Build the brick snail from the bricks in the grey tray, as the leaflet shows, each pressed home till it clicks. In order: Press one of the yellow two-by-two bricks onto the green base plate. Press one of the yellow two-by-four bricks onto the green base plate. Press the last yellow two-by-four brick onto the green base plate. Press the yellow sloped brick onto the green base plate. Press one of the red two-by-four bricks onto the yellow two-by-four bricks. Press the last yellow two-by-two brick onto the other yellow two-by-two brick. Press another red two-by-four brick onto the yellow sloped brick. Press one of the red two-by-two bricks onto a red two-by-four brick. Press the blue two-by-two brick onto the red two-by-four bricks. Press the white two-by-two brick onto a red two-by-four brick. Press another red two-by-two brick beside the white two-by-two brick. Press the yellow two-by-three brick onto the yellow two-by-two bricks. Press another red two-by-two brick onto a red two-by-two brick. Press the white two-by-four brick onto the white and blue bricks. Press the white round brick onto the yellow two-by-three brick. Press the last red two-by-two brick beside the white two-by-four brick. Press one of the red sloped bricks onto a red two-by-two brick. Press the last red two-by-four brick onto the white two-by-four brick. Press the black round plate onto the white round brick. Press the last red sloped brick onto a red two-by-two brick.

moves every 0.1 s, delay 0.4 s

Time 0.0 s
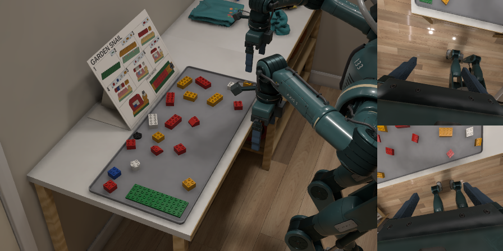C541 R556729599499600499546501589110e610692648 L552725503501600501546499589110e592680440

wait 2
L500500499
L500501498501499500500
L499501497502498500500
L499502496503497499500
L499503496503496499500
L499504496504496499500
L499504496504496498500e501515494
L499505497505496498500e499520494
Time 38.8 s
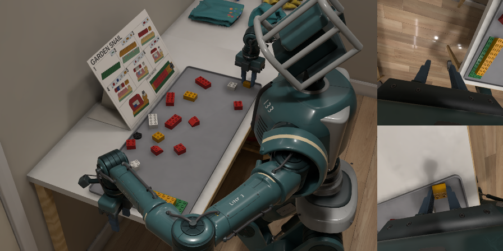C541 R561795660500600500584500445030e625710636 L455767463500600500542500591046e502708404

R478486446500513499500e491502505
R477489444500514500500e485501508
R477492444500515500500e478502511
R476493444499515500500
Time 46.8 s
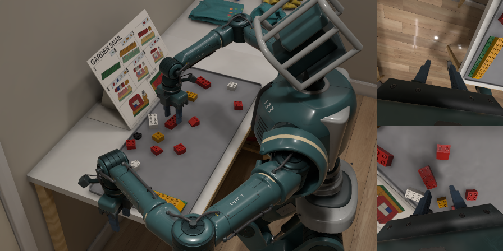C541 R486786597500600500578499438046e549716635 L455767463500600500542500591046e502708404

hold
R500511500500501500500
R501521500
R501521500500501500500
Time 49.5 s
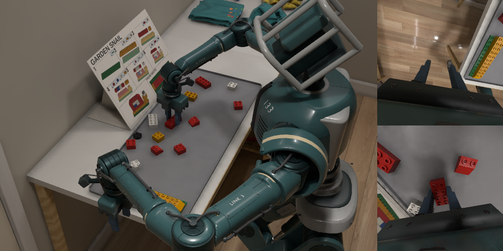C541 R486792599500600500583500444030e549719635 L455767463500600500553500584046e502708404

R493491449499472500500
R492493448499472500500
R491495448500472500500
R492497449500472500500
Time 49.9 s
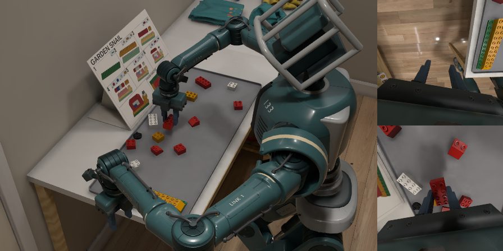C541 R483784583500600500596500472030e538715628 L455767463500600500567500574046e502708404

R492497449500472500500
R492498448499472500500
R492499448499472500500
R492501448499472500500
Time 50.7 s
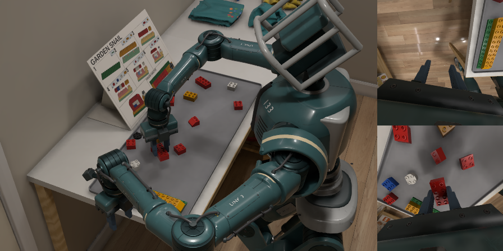C541 R476781539501600500585500552030e516716598 L455767463500600500567500574046e502708404

R494509463499480500500
R496510476499486501500
R498507488500493501500 L500500500
hold
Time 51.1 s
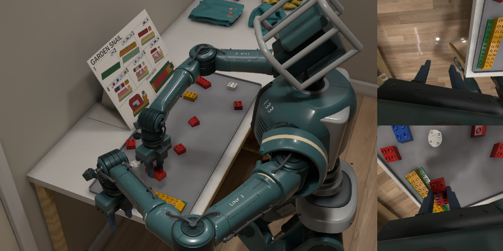C541 R473783514501600500554499584030e511718578 L455767463500600500567500574046e502708404

R500500500500500500500
R500500501
R499501501
R497504502
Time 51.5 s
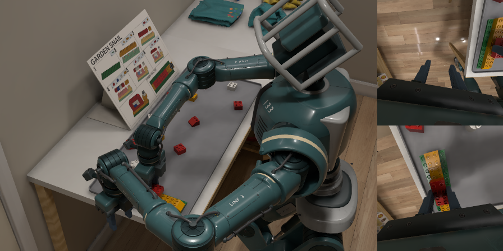C541 R471786508500600500542500591030e511720570 L455767463500600500567500574046e502708404

R495507503
R496507503
R498505502
R499504501
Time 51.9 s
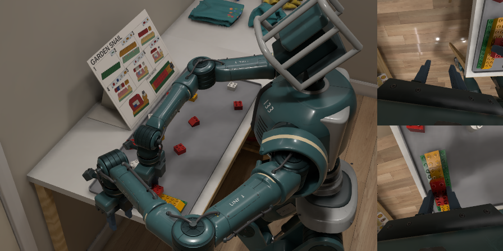C541 R471787508500600500542500591030e511720571 L455767463500600500567500574046e502708404

R499504500
R500504500
R500506500
R500509500
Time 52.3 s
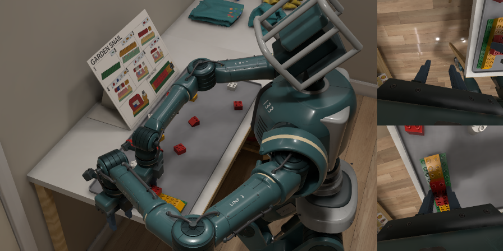C541 R470789509500600500542500591030e511721570 L455767463500600500567500574046e502708404

R500512500
R500515500
R500516500
hold
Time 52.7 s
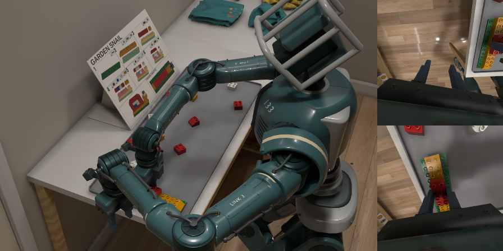C541 R470789509500600500542500591030e511721570 L455767463500600500567500574046e502708404

R500516500
hold
hold
R500510500
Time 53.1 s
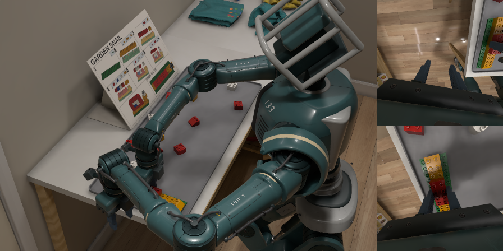C541 R470790509500600500542500591030e511722570 L455767463500600500567500574046e502708404

R500505500500500500507
R500503500
R500502500500500499510
hold
R500499500500500500500
hold
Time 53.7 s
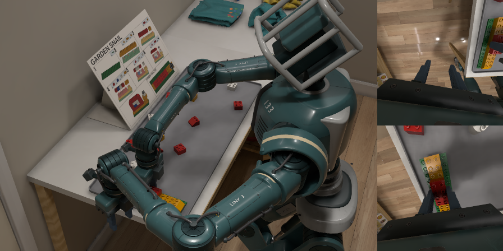C541 R470790509500600500542500591031e511722570 L455767463500600500567500574046e502708404

R499497500500500500505
R500486501
R500472505
R501467524500503500500
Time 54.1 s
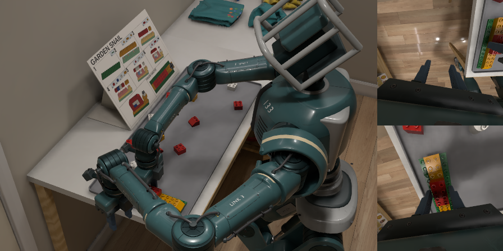C541 R470790509500600500542500591041e511722570 L455767463500600500567500574046e502708404

R502471544500506500500
R502482558500508500500
R502493564500509500500
R503501565500509500500
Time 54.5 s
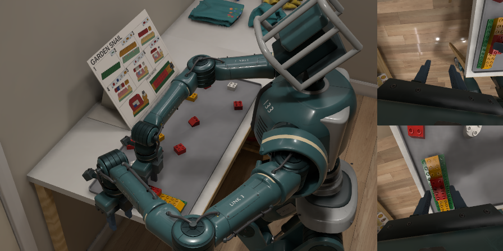C541 R470779515500600500545500589046e511717575 L455767463500600500567500574046e502708404

R503505565500509499500
R503509564500509499500
R503513565500509499500
R503516563500509500500
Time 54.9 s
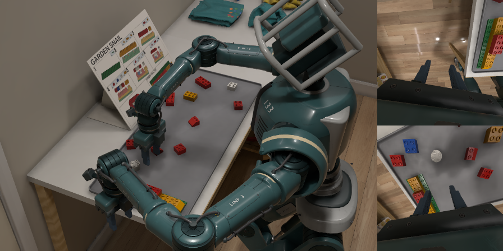C541 R471776542499600500556501583046e516713598 L455767463500600500567500574046e502708404

R502519558501508500500
R502521543501506500500
R501519528
R501511513500502500500
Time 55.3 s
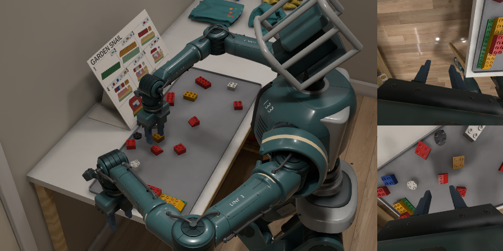C541 R472782569500600499566501575046e527715616 L455767463500600500567500574046e502708404

R500504504
hold
hold
hold
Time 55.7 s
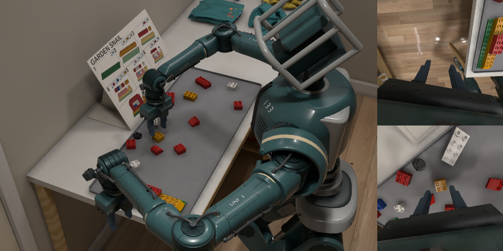C541 R473788579500600500570500572046e532718622 L455767463500600500567500574046e502708404

hold
R500511500
R500521501
R500521501
R500513500
R500506500
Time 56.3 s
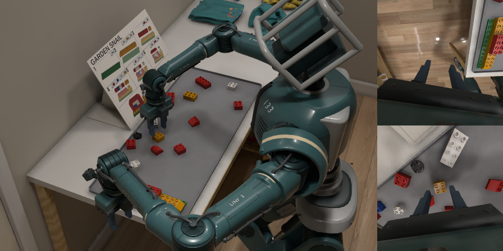C541 R473788579500600500570500572046e532719622 L455767463500600500567500574046e502708404

R500503500
hold
R500500500500500500473
hold
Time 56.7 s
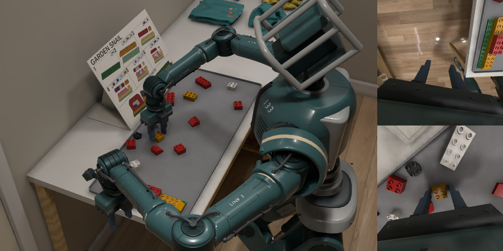C541 R473796580500600500570500572046e532722621 L455767463500600500567500574046e502708404

R500500500
hold
hold
hold
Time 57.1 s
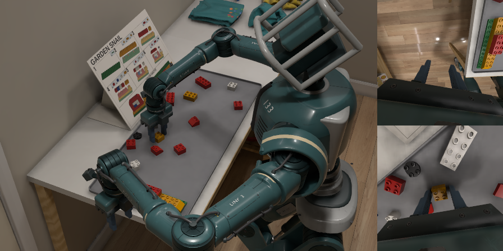C541 R473796580500600500570500572037e532722621 L455767463500600500567500574046e502708404

R500487499e499490501
R499473495500499500500
R495464480500497500500
R490465463500495499500
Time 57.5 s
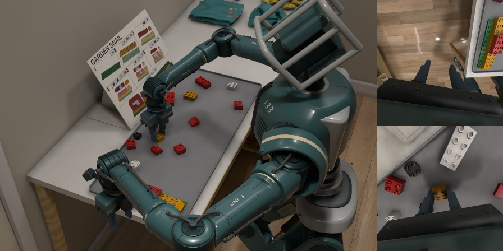C541 R473796580500600500570500572030e532722621 L455767463500600500567500574046e502708404

R487472450500493499500
R485481444500491500500
R485489442500491500500
R485493441500491501500
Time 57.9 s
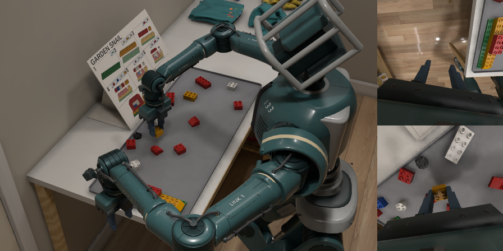C541 R470782569500600500566500575030e528716618 L455767463500600500567500574046e502708404

R485498440500491501500
R485501440500491501500
R485506442500491500500
R486509445499492500500
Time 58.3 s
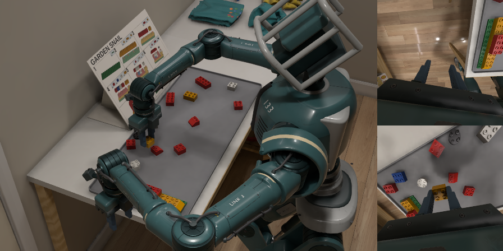C541 R464777547501600500557500582030e517714599 L455767463500600500567500574046e502708404

R489513458499494501500
R493514474500496501500
R496510489500498501500
hold
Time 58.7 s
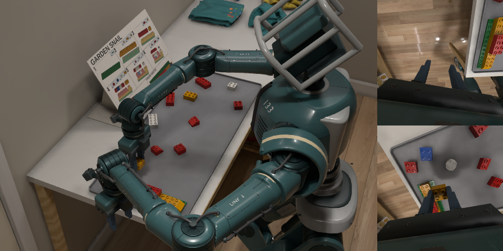C541 R458779522501600500546499589030e510716575 L455767463500600500567500574046e502708404

hold
R500500500
R500501500
R499508501
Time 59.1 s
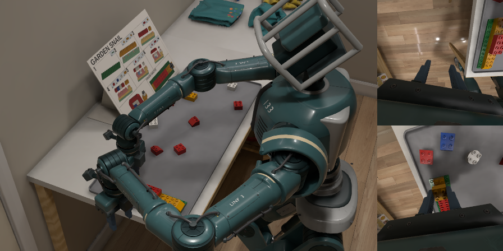C541 R456783515500600500542500591030e510719566 L455767463500600500567500574046e502708404

R498514502
R498513501
R498509501
R499505500
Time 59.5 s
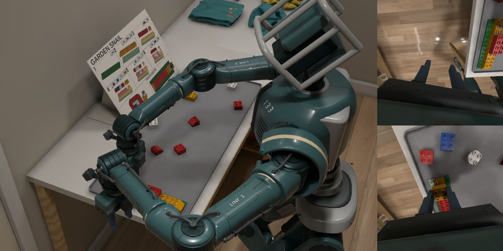C541 R456785516500600500542500591030e510719566 L455767463500600500567500574046e502708404

R499504500
R499503500
R499503501
R499505501
